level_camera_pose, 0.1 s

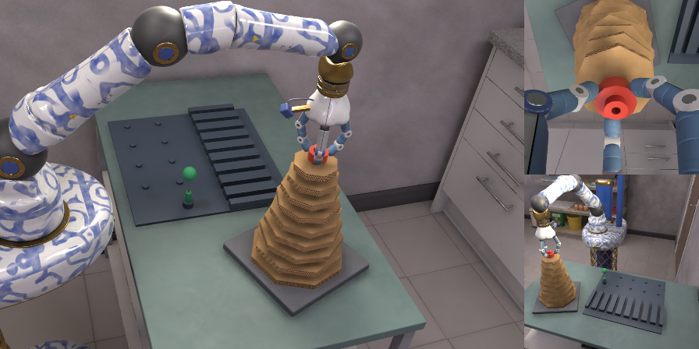R 204 761 1017, 1 100 1, 16 -1 99, 36, tips 0 -23 146, 25 14 146, -23 14 146. Base. Camera 1091, 7 63 77, 99 -11 0
R551690504501600501516499599036t500500500i500500500m500500500 B500500500

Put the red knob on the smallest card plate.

R551690504501600501557499582021t500504499i483496494m515496494
